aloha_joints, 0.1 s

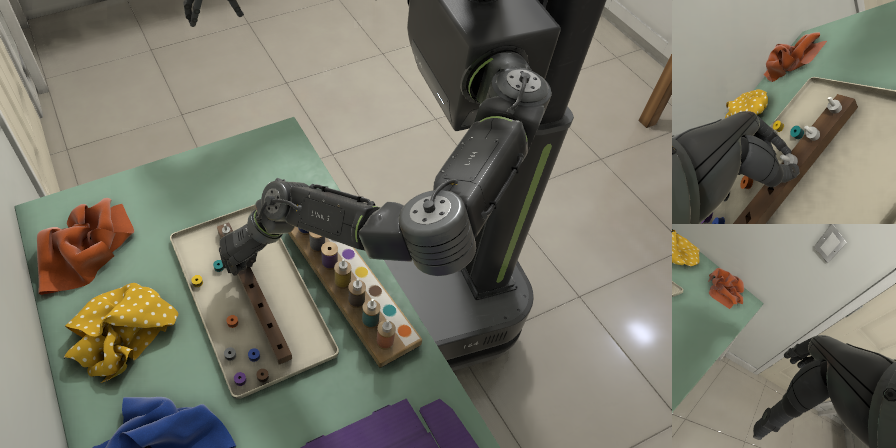R joints -18 127 22 120 90 -46 55, 494 -282 248, 0 0 -100, 100 0 0, 81, tips 13 -10 103, 18 89 104, 3 90 105, -11 90 102, -24 88 86. L joints 94 48 -116 105 48 -49 73, 563 192 36, 0 0 -100, -100 8 0, 6, tips 13 -25 105, 13 -51 106, 5 -36 62, -8 -33 56, -18 -33 50. Torso joints 613. Base. Camera 594 910 1065, -18 -58 -79, -96 29 0
[1.644, 0.843, -2.020, 1.835, 0.836, -0.862, 1.281, 0.07, 0.013, -0.025, 0.105, 0.013, -0.051, 0.106, 0.005, -0.036, 0.062, -0.008, -0.033, 0.056, -0.018, -0.033, 0.050, -0.322, 2.216, 0.377, 2.092, 1.567, -0.809, 0.953, 1.00, 0.013, -0.010, 0.103, 0.018, 0.089, 0.104, 0.003, 0.090, 0.105, -0.011, 0.090, 0.102, -0.024, 0.088, 0.086, 0.613, 0.000, 0.000, 0.000]

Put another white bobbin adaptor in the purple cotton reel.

[1.650, 0.846, -2.019, 1.839, 0.843, -0.866, 1.276, 0.00, 0.013, -0.030, 0.103, 0.014, -0.046, 0.104, 0.005, -0.036, 0.061, -0.008, -0.034, 0.055, -0.017, -0.033, 0.049, -0.322, 2.217, 0.377, 2.092, 1.567, -0.809, 0.953, 1.00, 0.013, -0.010, 0.103, 0.018, 0.089, 0.104, 0.003, 0.090, 0.105, -0.011, 0.090, 0.102, -0.024, 0.088, 0.086, 0.613, 0.000, 0.000, 0.000]
